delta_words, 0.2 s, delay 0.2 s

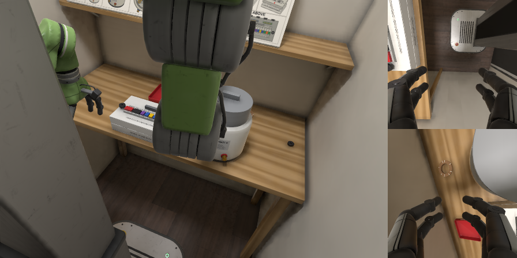R 137 418 770, 25 91 32, -52 41 -75, 39, tips 18 -27 146, 18 27 146, -18 28 146, -18 -28 146. L -307 485 529, 0 100 0, -34 0 -94, 99, tips 18 58 147, 18 -58 147, -18 -57 147, -18 58 146. Base. Camera 1442, 6 68 73, 100 -8 0

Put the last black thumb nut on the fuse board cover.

R right 117 up 2 near 18 tipaway 9 cw 20 tipleft 4 open 1t500500500i500500500m500500500r500500500 L right 0 close 1i500500500m500500500r500500500 B500500500
